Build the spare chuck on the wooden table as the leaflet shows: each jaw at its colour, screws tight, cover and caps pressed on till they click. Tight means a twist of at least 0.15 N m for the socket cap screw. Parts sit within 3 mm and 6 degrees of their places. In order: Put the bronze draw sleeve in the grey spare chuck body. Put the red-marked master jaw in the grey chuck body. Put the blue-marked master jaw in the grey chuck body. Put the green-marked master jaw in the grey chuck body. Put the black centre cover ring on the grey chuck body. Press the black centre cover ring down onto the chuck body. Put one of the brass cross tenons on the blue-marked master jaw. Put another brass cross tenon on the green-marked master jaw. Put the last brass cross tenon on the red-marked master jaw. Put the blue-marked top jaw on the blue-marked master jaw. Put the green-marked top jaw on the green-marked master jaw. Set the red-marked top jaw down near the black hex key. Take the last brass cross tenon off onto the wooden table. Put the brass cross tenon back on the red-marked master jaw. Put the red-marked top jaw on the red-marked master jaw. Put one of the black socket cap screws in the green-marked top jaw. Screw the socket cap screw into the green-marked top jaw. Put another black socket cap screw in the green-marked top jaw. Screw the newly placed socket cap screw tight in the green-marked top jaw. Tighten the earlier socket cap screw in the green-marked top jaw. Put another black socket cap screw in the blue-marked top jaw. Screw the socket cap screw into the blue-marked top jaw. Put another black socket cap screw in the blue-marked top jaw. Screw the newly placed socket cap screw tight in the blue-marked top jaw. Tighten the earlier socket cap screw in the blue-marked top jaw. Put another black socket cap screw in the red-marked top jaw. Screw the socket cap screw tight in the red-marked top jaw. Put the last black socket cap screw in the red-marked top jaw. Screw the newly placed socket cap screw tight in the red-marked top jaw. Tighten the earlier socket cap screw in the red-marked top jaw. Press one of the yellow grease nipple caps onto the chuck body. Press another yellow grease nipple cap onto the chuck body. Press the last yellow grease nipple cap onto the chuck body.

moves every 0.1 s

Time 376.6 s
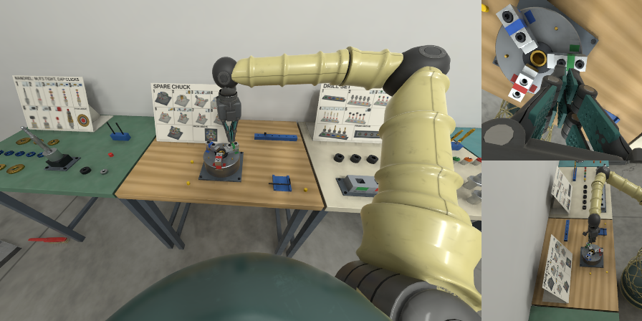C545 R489598385501600501597499523003e607533362 E485545

R467504469499495500500e474494510
R474507475499496501500e479497508
R484507485e487500505
R493506493500499500500e494502503
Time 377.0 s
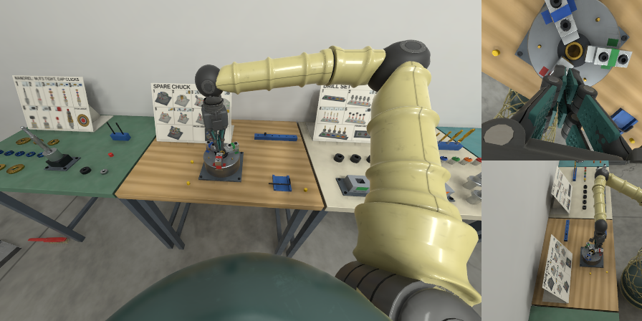C545 R480601376501600500596499528003e598531365 E485545

R498504498
hold
hold
hold
R499501500500500501500
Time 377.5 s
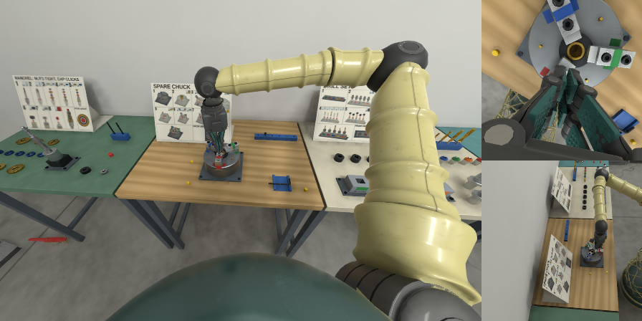C545 R479602376501600500596499528003e597532366 E485545

R499503499
R500505498
R500505499
R500504500
